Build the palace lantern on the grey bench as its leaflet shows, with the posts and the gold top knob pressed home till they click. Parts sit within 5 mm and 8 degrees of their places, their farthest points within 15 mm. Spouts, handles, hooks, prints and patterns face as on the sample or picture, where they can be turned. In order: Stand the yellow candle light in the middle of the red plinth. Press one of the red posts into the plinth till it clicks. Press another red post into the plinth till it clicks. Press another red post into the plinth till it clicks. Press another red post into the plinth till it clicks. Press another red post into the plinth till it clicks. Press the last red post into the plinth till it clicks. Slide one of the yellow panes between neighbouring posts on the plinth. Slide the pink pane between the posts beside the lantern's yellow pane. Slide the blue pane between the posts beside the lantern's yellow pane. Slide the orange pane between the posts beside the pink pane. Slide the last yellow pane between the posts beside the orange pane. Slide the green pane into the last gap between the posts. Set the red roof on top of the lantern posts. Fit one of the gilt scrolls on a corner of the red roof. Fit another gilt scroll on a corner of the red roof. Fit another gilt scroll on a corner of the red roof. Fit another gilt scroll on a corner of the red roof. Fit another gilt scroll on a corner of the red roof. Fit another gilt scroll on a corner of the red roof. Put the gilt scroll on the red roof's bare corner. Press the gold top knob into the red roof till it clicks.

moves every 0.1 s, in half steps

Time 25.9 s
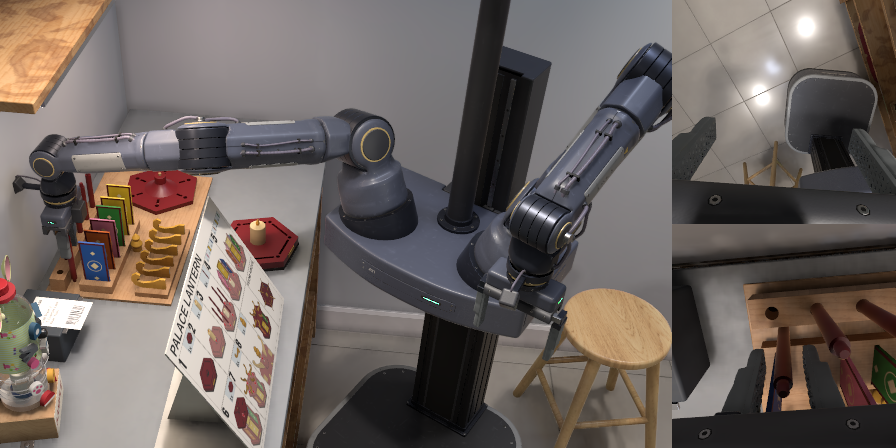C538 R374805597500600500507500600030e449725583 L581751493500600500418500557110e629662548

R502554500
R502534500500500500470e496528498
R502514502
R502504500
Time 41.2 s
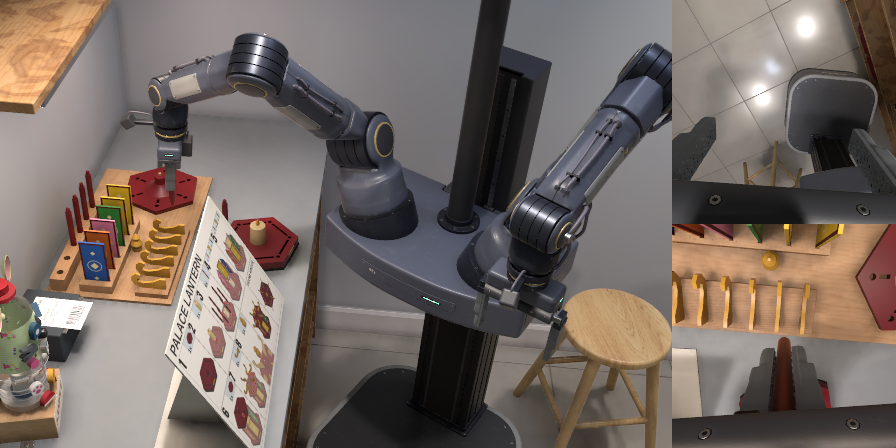C538 R425784632493600499491500600012e474683585 L581751493500600500418500557110e629662547

R596536542e510476527
R596536542e506476536
R592536542e501476546
R590542542e492480558
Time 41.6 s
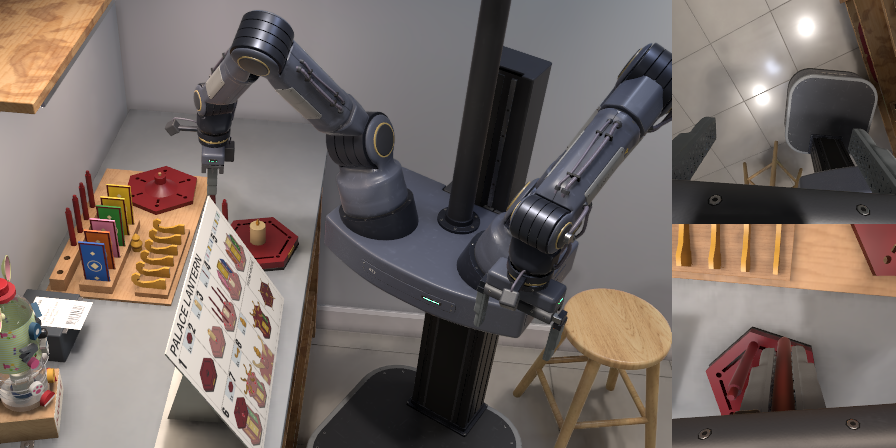C538 R446793641493600499491500600012e475677593 L581751493500600500418500557110e629662547

R582546537e484488565
R558550528e472502560
R537552518e463516552
R515538509e470518530
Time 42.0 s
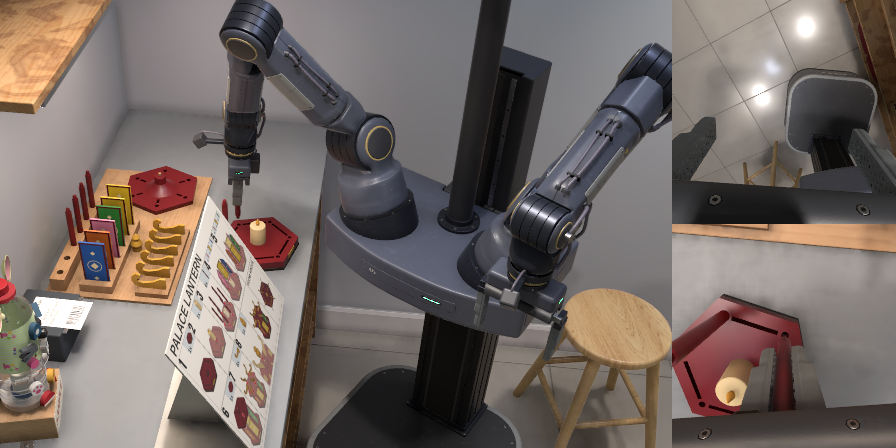C538 R457804646494600499491500600012e469677607 L581751493500600500418500557110e629662547

R504520502e481512513
R502508498e492506503
hold
hold
R500498502
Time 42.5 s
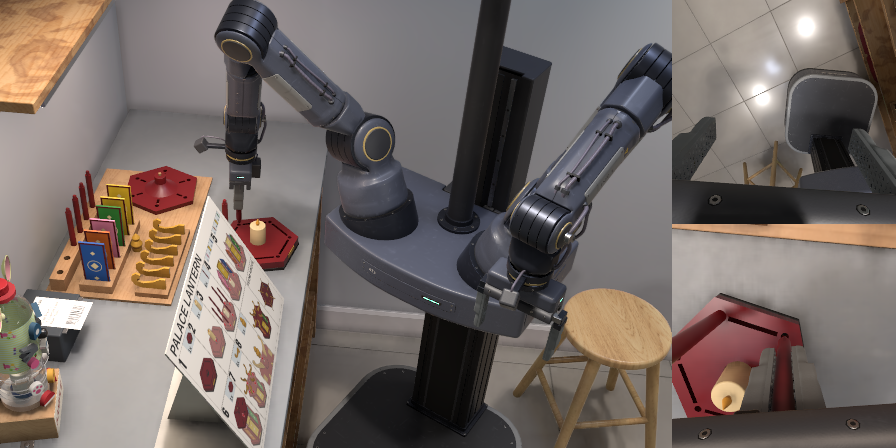C538 R457806646494600499491500600012e467679608 L581751493500600500418500557110e629662547

hold
R502502502
R502506502
R502508502
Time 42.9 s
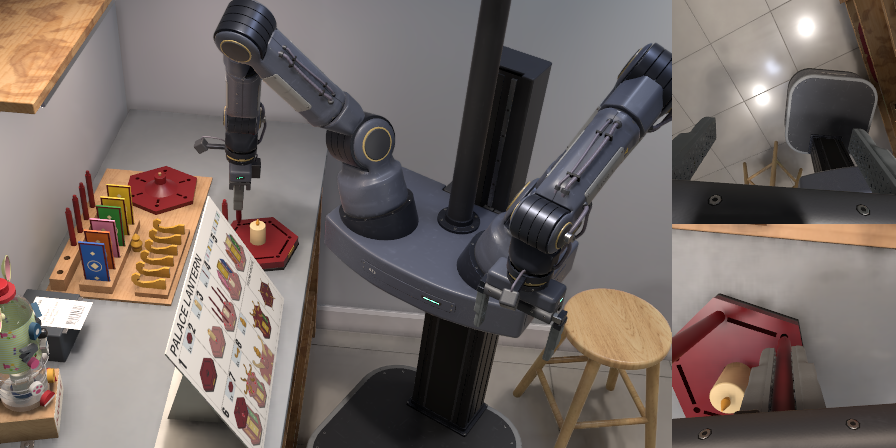C538 R457807646494600499491500600012e466680609 L581751493500600500418500557110e629662547

R502512502
R502516500
R502518500
R502526500
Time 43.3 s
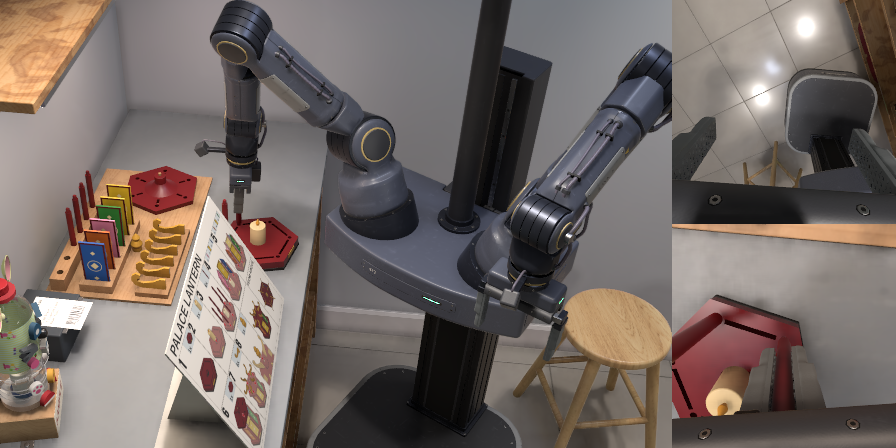C538 R457809646493600499491500600012e464681610 L581751493500600500418500557110e629662547

R502528502
R502528502
R500522502
R500512502
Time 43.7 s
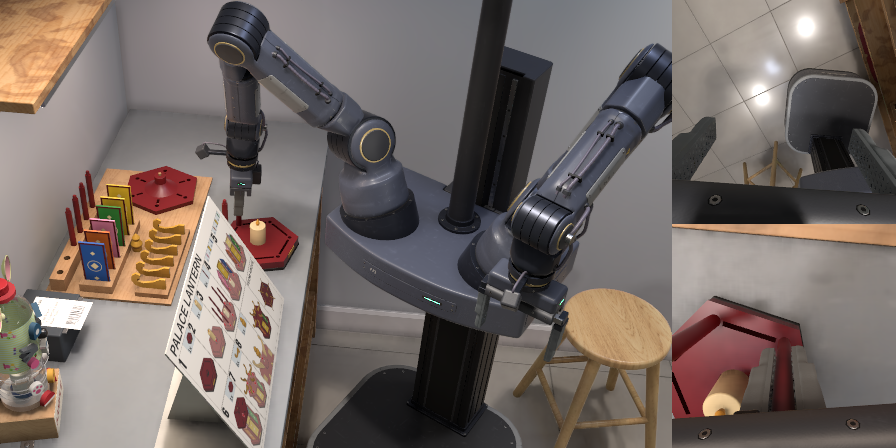C538 R457810646493600499491500600012e463682612 L581752493500600500418500557110e629662547

R500506502500498498518
R500502502
R500500502
R502498502
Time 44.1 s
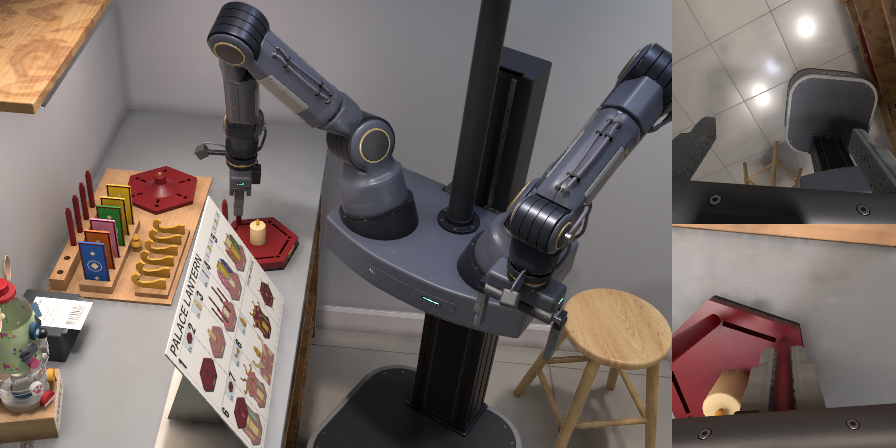C538 R457810646494600499490501600012e463682611 L581751493500600500418500557110e629662547

hold
hold
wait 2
R500500500
hold
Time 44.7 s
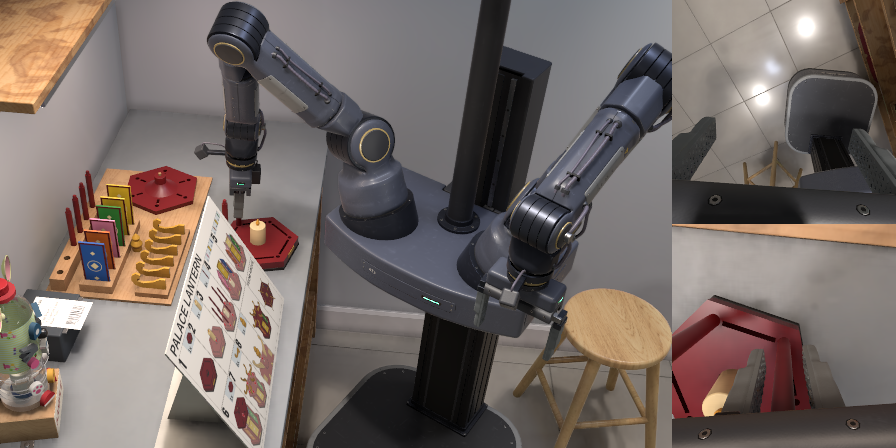C538 R457810646494600499490500600030e463682611 L581751493500600500418500557110e629662547

hold
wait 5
R502486502
R502468500
R500440500e552458473
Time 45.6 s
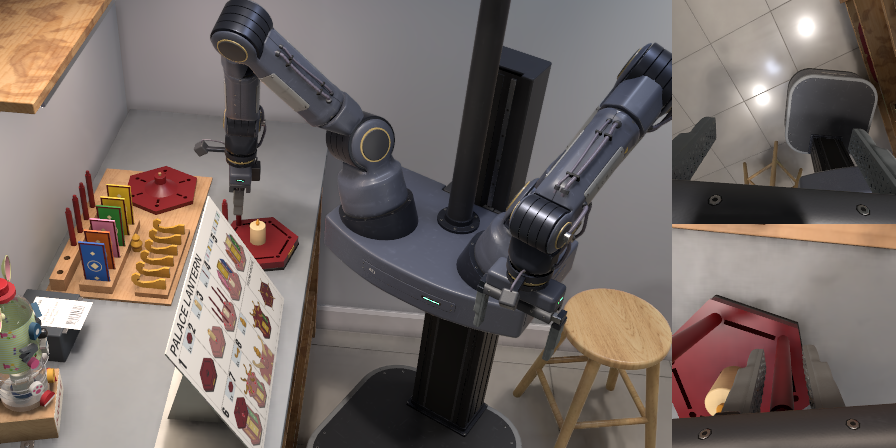C538 R457807646494600499490500600030e466680610 L581751493500600500418500557110e629662547

R502416500e571452458
R502408500e577456449
R496414498e564474442
R471436490e534496442
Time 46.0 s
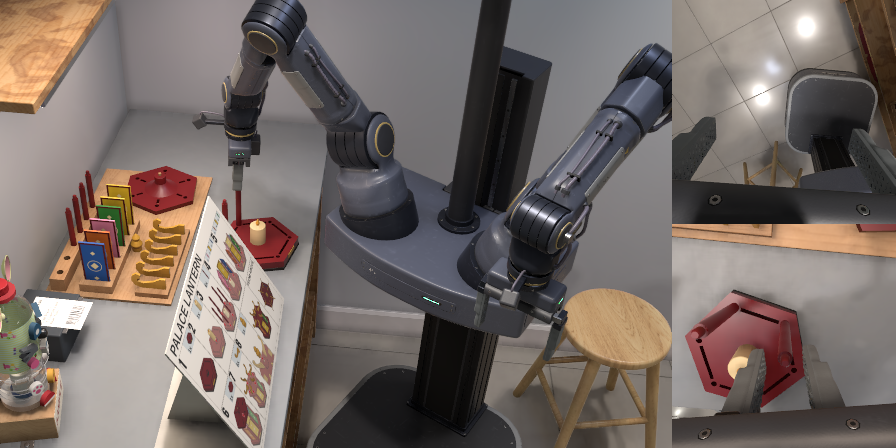C538 R457789646493600499490500600030e481671600 L581751493500600500418500557110e629662547

R441456482502500500500
R415480475
R400494470
R396500467e457540475
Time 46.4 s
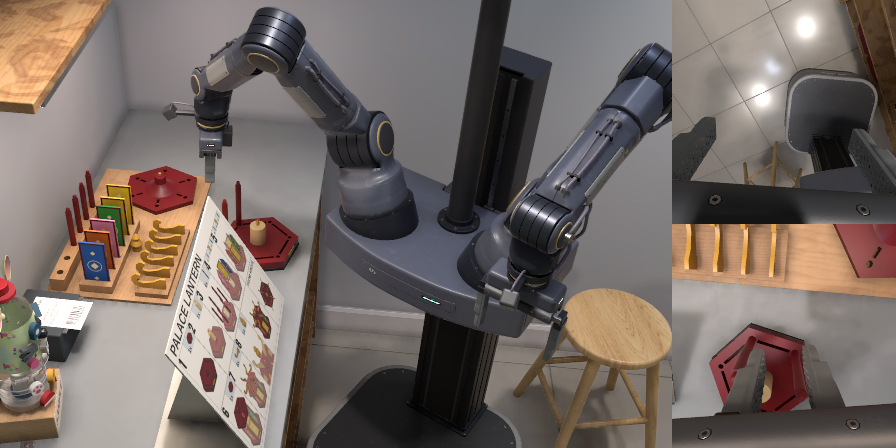C538 R440783641494600500490499600030e479676591 L581751493500600500418500557110e629662547

R394500465e455546475
R394500465e455548481
R394500467e455548487
R394502467e452552491
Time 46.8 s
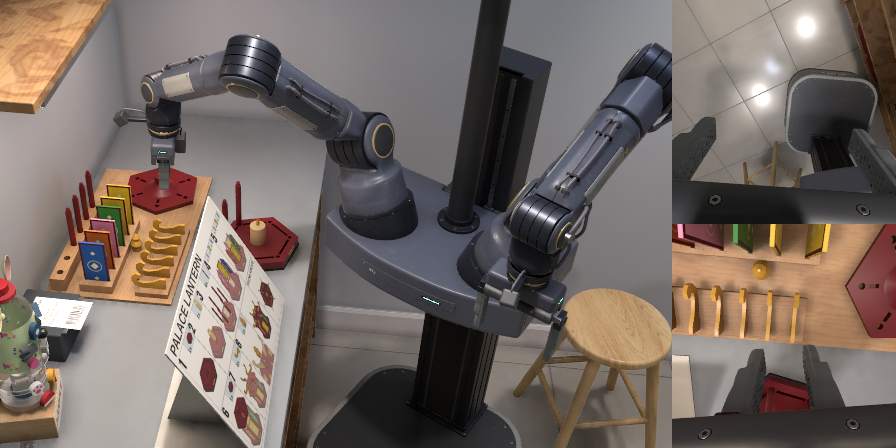C538 R416783633494600500490499600030e469686586 L581751493500600500418500557110e629662547

R396502467e452554497
R398500468e454554503
R394500467e451558509
R396500467e449562517
